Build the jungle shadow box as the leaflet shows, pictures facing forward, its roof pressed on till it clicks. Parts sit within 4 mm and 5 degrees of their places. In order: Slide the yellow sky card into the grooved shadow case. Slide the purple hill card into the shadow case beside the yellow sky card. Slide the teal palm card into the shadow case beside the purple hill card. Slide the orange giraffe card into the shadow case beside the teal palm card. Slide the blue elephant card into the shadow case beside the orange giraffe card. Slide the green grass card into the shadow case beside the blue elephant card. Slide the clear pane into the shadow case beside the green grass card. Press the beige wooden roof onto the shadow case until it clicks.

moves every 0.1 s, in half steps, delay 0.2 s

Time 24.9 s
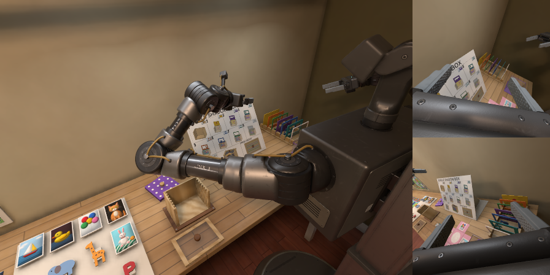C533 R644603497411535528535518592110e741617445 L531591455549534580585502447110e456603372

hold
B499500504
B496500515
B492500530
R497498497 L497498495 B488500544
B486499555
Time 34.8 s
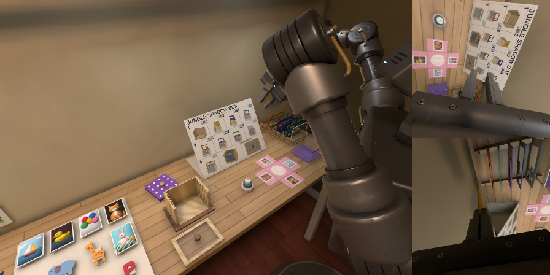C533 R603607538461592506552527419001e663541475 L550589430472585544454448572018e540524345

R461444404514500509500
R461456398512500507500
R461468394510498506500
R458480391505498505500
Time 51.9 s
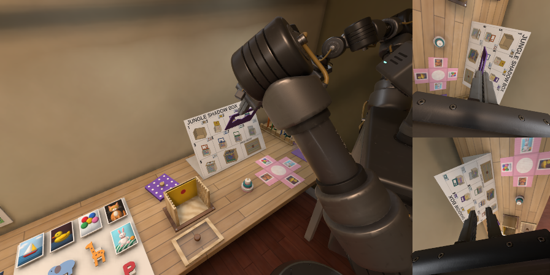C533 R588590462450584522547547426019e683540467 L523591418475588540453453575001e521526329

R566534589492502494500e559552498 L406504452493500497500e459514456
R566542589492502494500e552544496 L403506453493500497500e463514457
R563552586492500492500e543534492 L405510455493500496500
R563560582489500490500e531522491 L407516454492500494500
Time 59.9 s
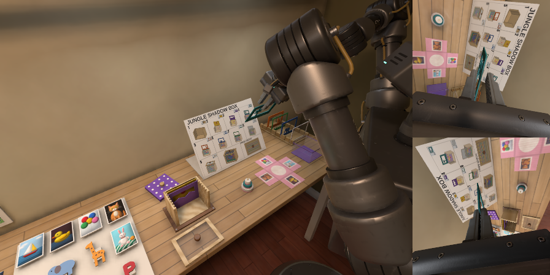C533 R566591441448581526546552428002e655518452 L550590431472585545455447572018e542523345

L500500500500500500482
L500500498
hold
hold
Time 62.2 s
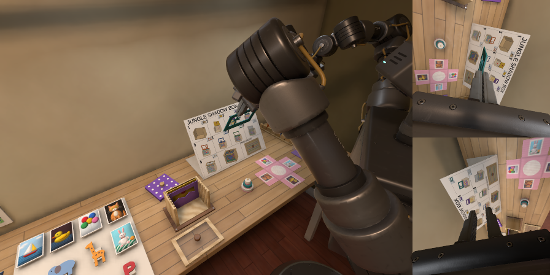C533 R584591472451585521548546425019e679542471 L522591416475588540453453575001e519526327

R537526613497502497500 L415504452495500497500e464510453
R538530608495502495500e513526511 L413506455495500497500
R538540606492502494500e504516509 L413510455493500496500
R535548605492500494500 L415516454490498494500
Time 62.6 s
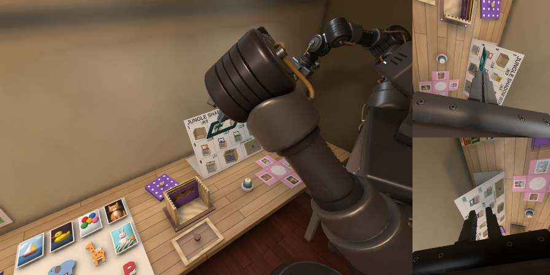C533 R592596494453587517549542423019e684550474 L504592406477590537452457576001e512528318

R536556600492500492500 L417522454490498494500
R535564595489502490500 L420532457488500493500
R533572589488502491500 L424542458486500491500
R532580583486502491500 L429554461481500490500
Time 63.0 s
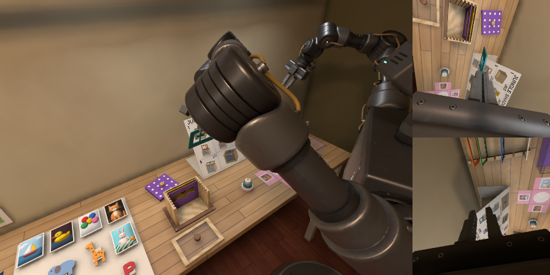C533 R599607514458590510551533421019e681553477 L487595397481593531449464578001e505532313

R533588577485500489500 L436564466478500487500
R531594571485500487500 L446574472476500485500
R530596567483500488500 L453582474476498485500
R529594563483502488500 L462584478476498487500
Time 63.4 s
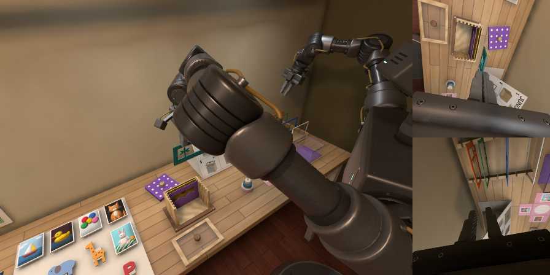C533 R606623530464593500553521418019e670556483 L473607389490598518447479582001e501539319

R528592559485502489500 L471582482479500489500e495544559
R525580552488500491500 L483572488486500491500e496536544
R520564542488500493500 L490556494493500496500e491532523
R513540528492500494500 L497536497498500499500
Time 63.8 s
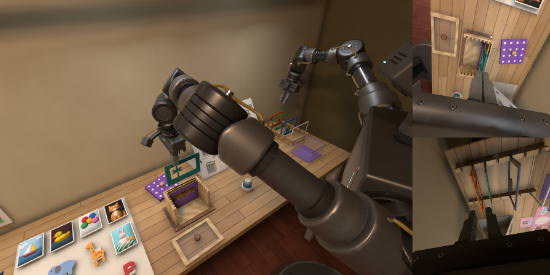C533 R612643543472595489554506416019e652565489 L466624385499600502446497584001e500548330

L499516496
hold
L501498498500500500500
R502500500
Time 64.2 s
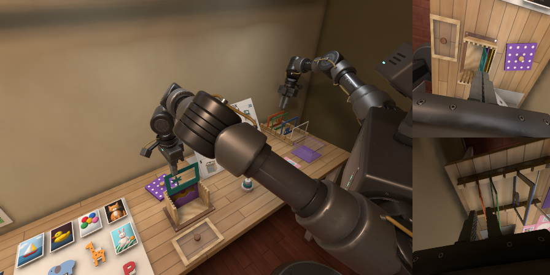C533 R614650548476596484554499416019e644571491 L465631385501600500446500584001e498551331

hold
hold
hold
R500496498
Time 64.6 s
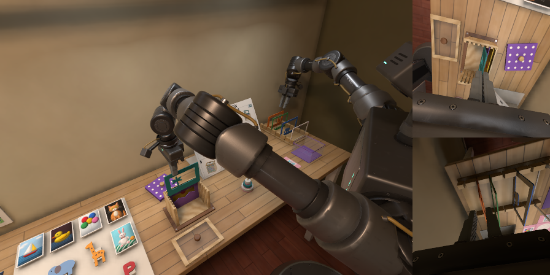C533 R614650548476596484554500416019e644571491 L465631385501600500446500584001e498551331

hold
hold
hold
R500508498 L499512502
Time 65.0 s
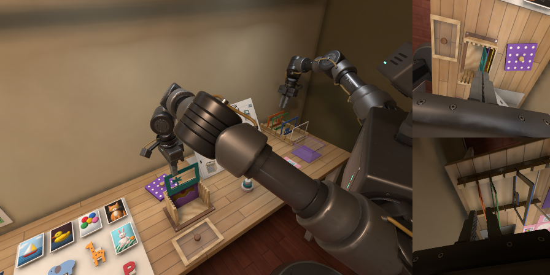C533 R614650548476596484554500416019e644571491 L465630385501600500446500584001e498551331

R500516498 L499526502499500502500
R500524498 L499544502
R500526500 L500558502
R502528500 L500574500
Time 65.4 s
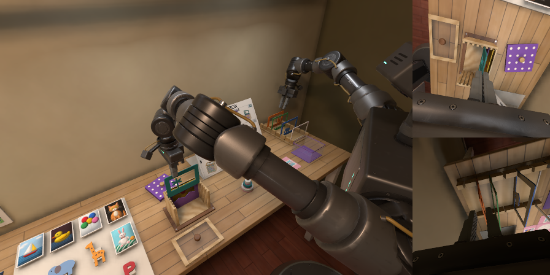C533 R614653548475596484554500416019e645573491 L465635385500600500446500584001e497554332

R501524498499500502500 L500586500
R500520498 L500580498e472556496
R500518498 L500566500
L500536500
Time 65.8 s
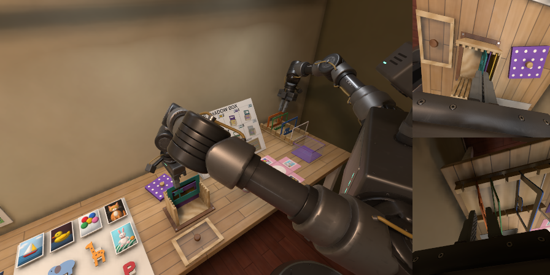C533 R614658547475595483554500416019e646576492 L465651385500600499446500584001e492564331

R502502500
hold
hold
hold
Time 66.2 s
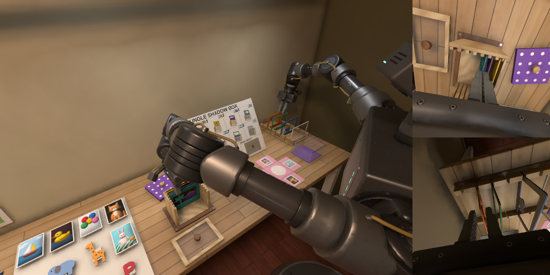C533 R614659547475595483554500416019e646576492 L465656385500600500446500584001e491567331

R500500500500500500482 L500500500500500500517
hold
hold
hold
